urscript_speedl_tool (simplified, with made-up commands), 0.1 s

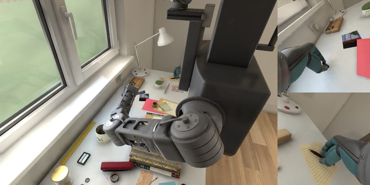R 344 746 1285, -2 100 5, -17 -6 98, 15, tips 15 32 124, 24 62 126, 6 63 125, -10 41 61. L -79 729 880, 0 100 6, 40 5 -91, 3, tips 14 -34 125, 16 -59 126, 7 -45 62, -10 -43 55. Base. Camera 1503, -1 58 81, 100 1 0

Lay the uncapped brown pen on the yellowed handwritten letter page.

right: speedl(in_tool([0.000, 0.002, -0.043, 0.00, 0.00, 0.00]), a=5)
right: rq_move(174)
right: set_thumb([0.000, 0.000, 0.000])
right: set_index([-0.009, -0.014, 0.009])
right: set_middle([0.000, 0.000, 0.000])
right: set_ring([0.000, 0.000, 0.000])
left: speedl(in_tool([-0.002, 0.005, -0.091, 0.00, 0.00, 0.00]), a=5)
left: rq_move(194)
left: set_thumb([0.010, 0.140, -0.009])
left: set_index([0.009, -0.148, -0.010])
left: set_middle([0.000, 0.000, 0.010])
left: set_ring([0.000, 0.020, 0.040])
set_base([0.000, 0.000, 0.00])
